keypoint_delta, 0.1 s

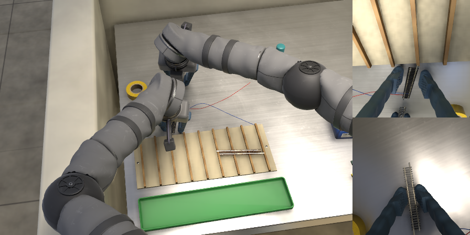R -8 934 856, 5 93 37, 99 0 -12, 14. L -32 938 691, 4 93 36, -99 0 13, 28. Camera 956, -2 79 61, 100 2 0

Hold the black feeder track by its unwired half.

R500500500507500499493500501 L500502500510500499490500501
